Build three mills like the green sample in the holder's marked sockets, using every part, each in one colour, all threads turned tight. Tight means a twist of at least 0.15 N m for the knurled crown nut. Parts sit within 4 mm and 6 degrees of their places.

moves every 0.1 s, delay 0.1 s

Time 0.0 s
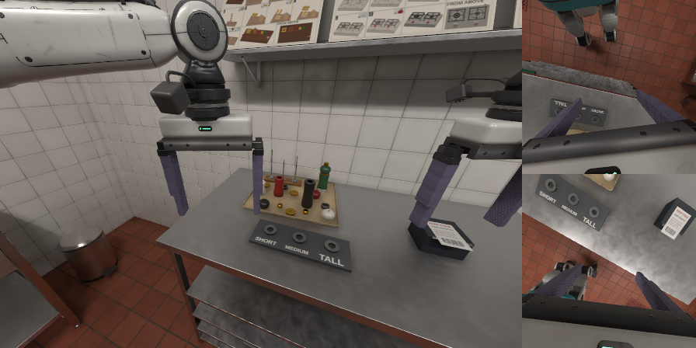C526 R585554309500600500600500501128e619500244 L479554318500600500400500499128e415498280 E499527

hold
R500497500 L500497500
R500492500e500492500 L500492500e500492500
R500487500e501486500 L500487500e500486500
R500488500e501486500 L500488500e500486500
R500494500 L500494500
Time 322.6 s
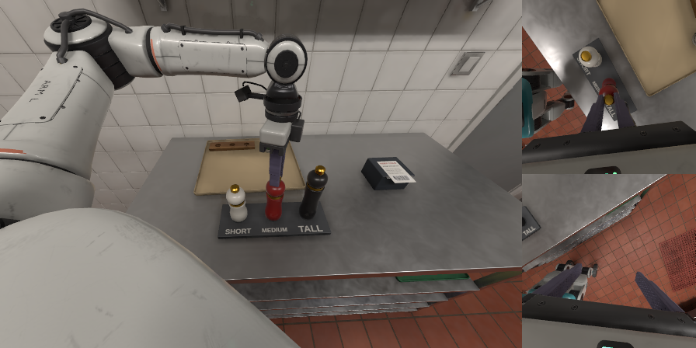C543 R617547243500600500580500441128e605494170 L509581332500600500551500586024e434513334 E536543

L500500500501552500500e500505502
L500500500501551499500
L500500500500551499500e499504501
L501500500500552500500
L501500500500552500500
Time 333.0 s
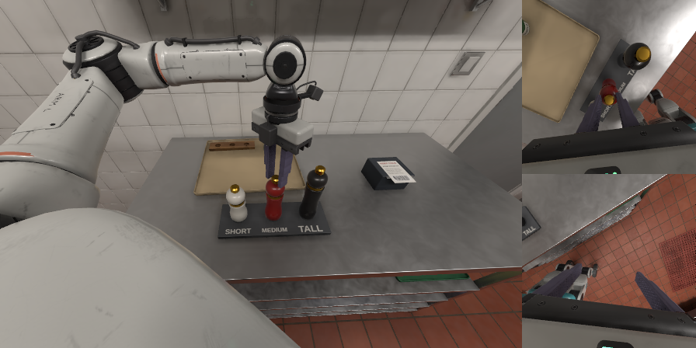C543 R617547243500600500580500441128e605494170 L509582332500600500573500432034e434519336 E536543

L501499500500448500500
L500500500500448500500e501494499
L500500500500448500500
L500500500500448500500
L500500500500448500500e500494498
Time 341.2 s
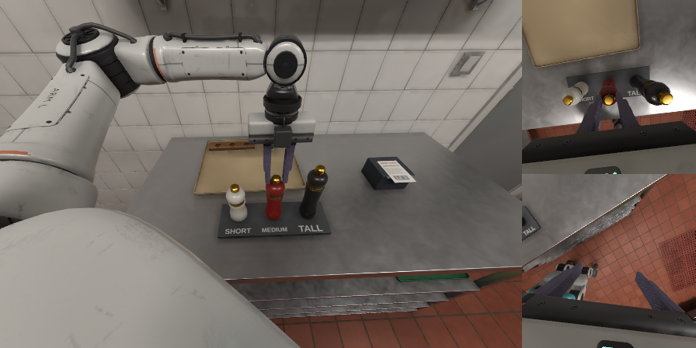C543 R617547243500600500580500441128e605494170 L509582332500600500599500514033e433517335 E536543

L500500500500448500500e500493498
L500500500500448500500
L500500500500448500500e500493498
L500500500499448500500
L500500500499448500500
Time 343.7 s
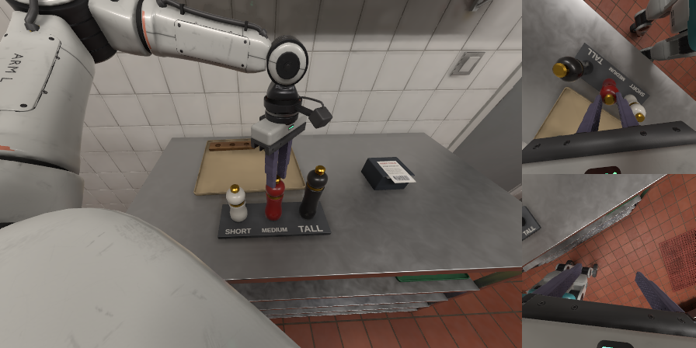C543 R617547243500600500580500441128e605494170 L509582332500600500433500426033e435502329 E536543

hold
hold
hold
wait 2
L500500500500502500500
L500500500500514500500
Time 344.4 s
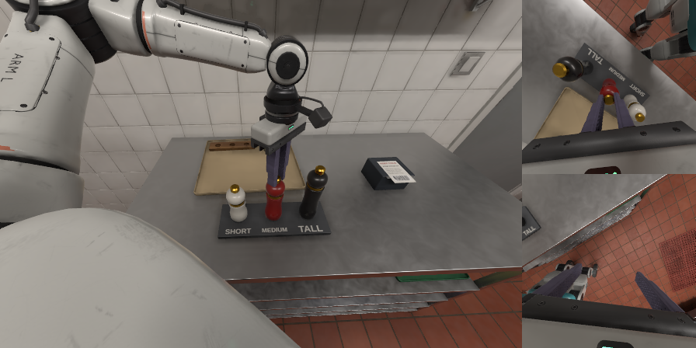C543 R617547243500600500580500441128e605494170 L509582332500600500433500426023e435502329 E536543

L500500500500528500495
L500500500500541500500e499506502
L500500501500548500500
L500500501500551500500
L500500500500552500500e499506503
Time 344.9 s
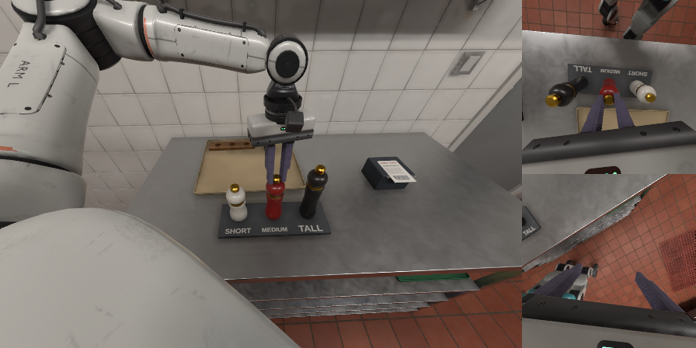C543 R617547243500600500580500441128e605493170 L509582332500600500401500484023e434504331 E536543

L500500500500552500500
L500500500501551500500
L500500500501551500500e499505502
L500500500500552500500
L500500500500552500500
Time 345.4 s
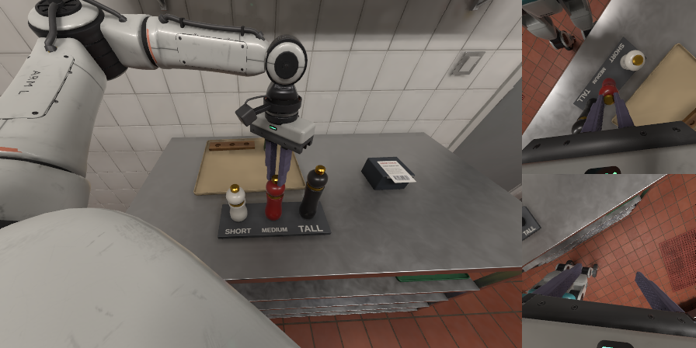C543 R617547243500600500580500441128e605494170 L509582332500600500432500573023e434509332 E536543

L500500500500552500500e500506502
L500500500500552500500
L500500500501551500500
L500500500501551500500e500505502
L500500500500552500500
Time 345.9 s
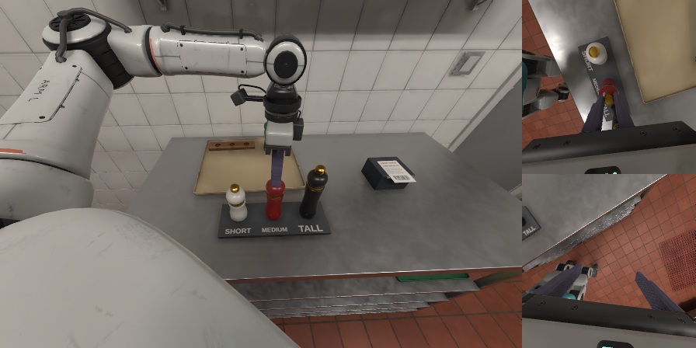C543 R617547243500600500580500441128e605494170 L509582331500600500523500597023e433513334 E536543

L500500501500552500500
L500500500501552500500e500504501
L500500500501552500500
L501500500500552500500
L501500500500552500500e500503501
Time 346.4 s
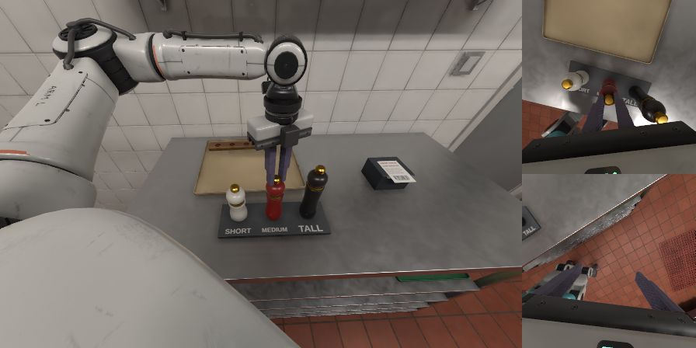C543 R617547243500600500580500441128e605494170 L509582332500600500594500534023e434515335 E536543

L500500500500552499500
L500500500500552500500
L500500500500552500500e500504501
L500501500500552500500
L500501500500551500500
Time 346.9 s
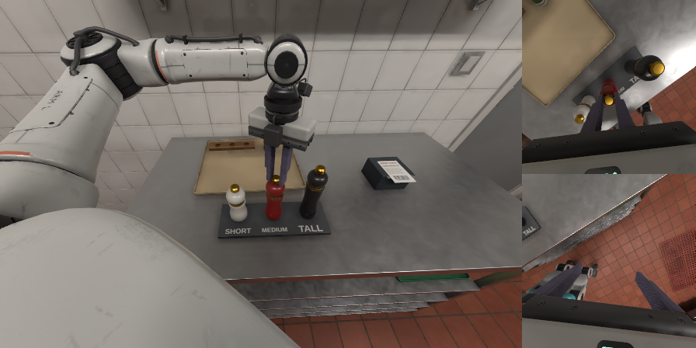C543 R617547243500600500580500441128e605493170 L509582332500600500581500441025e434518335 E536543

L500500500500545500500
L500500500500536500500e499500500
L500500500500526500500
L499500500500515500500
L500500500500507500500
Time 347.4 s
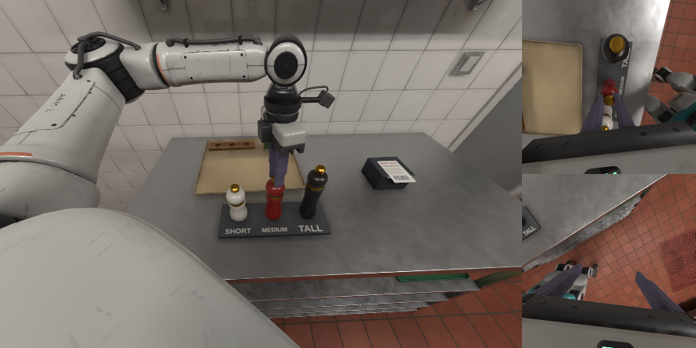C543 R617547243500600500580500441128e605493170 L509582332500600500527500404024e434520336 E536543

hold
hold
L500500500500501500536
hold
hold
L500500500500500500500
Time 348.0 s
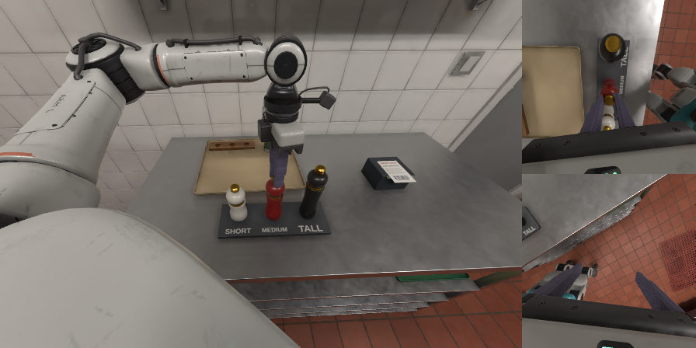C543 R617547243500600500580500441128e605493170 L509582332500600500523500403047e434520336 E536543

hold
hold
L500499500
L499493501500499500500
L498484502500495500500
L494474505500485500500
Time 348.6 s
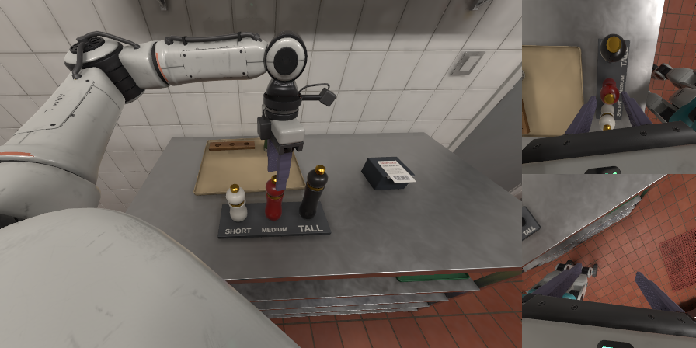C543 R617547243500600500580500441128e605493170 L509580332500600500525500403060e434520336 E536543

L490466510500476500500
L488461513500469500500
L487460513500467500500e493482493
L487462512500468500500e494482493
L488468511500472501500e496486494
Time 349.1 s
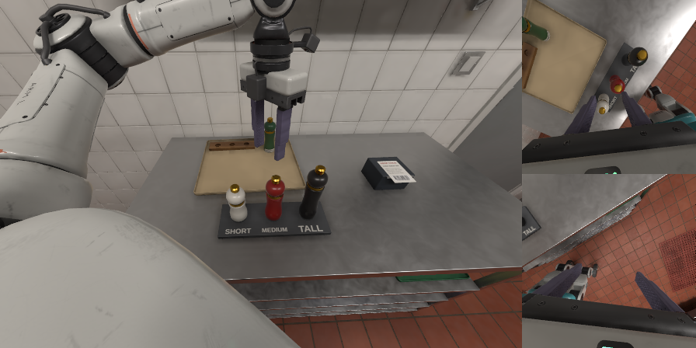C543 R617547243500600500580500441128e605494170 L503560338501600500569500428060e430513333 E536543

L492483508500480501500
L496496505500488500500
L498501502500495500500
hold
hold
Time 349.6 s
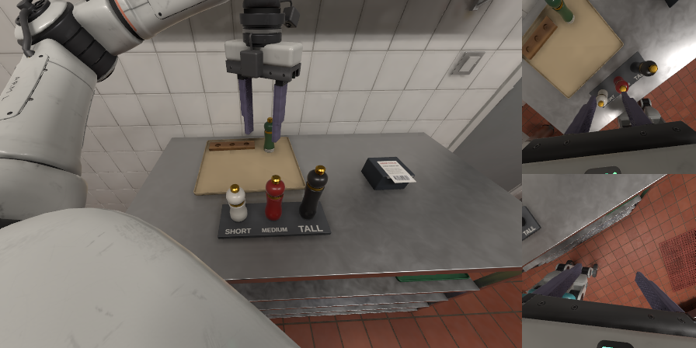C543 R617547243500600500580500441128e605494170 L500554341500600500586500449060e429509331 E536543

hold
hold
hold
hold
hold
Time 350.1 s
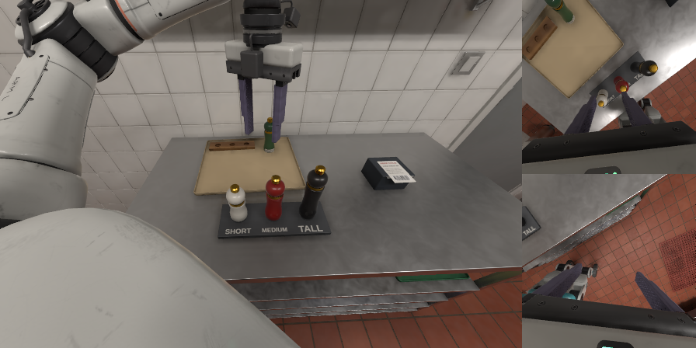C543 R617547243500600500580500441128e605494170 L500554341500600500586500449060e429509332 E536543

hold
hold
hold
hold
hold
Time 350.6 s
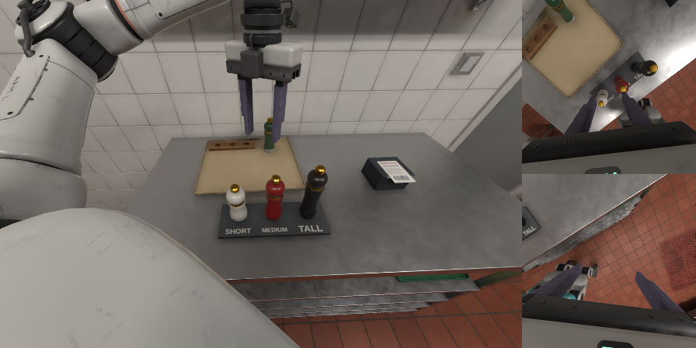C543 R617547243500600500580500441128e605494170 L500554341500600500586500449060e429509332 E536543

done
